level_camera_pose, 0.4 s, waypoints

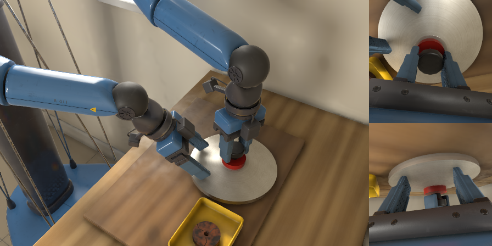R 40 584 499, 65 76 0, 0 0 100, 75. L 112 560 502, 0 100 0, 86 0 51, 40. Base. Camera 627, 0 69 73, 100 0 0
R510646375565576500500500600075 L528640375500600500586500551040 B500500500

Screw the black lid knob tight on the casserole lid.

R510648375564577500500500600075 L529641375500600500593500464029
